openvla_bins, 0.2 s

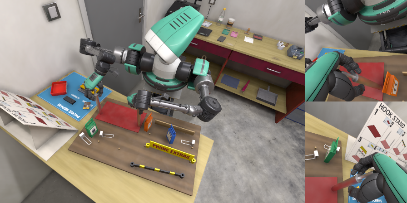R -304 -28 833, -8 66 75, -73 47 -49, 25, tips 15 27 124, 24 66 125, 6 67 125, -10 40 66, -22 39 59. L -69 40 791, -8 65 76, 29 74 -60, 25, tips 15 -27 124, 24 -67 126, 7 -67 125, -9 -40 66, -22 -39 59. Base. Camera 808, 8 -65 -75

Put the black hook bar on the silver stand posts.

129 118 115 128 128 128 79 128 128 128 128 128 128 128 128 128 128 128 128 128 128 128 129 117 115 128 128 128 79 128 128 128 128 128 128 128 128 128 128 128 128 128 128 128 128 128 128
